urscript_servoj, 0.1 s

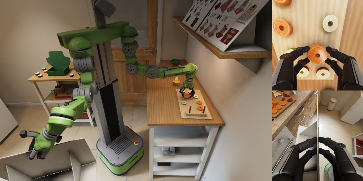R joints 37 12 83 22 75 144 -91, 363 -624 1123, -44 -53 -72, -87 45 20, 0, tips 19 -6 145, 18 8 145, -18 8 145, -18 -6 145. L joints 34 2 65 38 48 -131 52, 479 467 902, 0 0 -100, -78 -62 0, 42, tips 19 29 146, 18 -29 146, -18 -29 146, -18 29 146. Torso joints 730. Base. Camera 947 -553 1662, -62 56 -55, 70 72 -5
servoj([0.6448, 0.2128, 1.4427, 0.3846, 1.3148, 2.5188, -1.5936]) # right
rq_move(255) # right
set_thumb([0.019, -0.006, 0.145]) # right
set_index([0.018, 0.008, 0.145]) # right
set_middle([-0.018, 0.008, 0.145]) # right
set_ring([-0.018, -0.006, 0.145]) # right
servoj([0.5976, 0.0341, 1.1294, 0.6560, 0.8364, -2.2930, 0.9083]) # left
rq_move(170) # left
set_thumb([0.019, 0.029, 0.146]) # left
set_index([0.018, -0.029, 0.146]) # left
set_middle([-0.018, -0.029, 0.146]) # left
set_ring([-0.018, 0.029, 0.146]) # left
set_torso([0.730])
set_base([0.000, 0.000, 0.0000])

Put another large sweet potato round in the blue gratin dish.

servoj([0.6446, 0.2102, 1.4477, 0.3841, 1.3125, 2.5209, -1.5963]) # right
set_thumb([0.019, 0.007, 0.139]) # right
set_index([0.017, -0.016, 0.131]) # right
set_middle([-0.019, -0.016, 0.131]) # right
set_ring([-0.019, 0.012, 0.137]) # right
servoj([0.6811, -0.0487, 1.2370, 0.6771, 0.8953, -2.3788, 0.8848]) # left
rq_move(202) # left
set_thumb([0.018, 0.020, 0.144]) # left
set_index([0.018, -0.017, 0.143]) # left
set_middle([-0.018, -0.016, 0.144]) # left
set_ring([-0.018, 0.015, 0.144]) # left
set_base([0.000, 0.000, -0.0002])
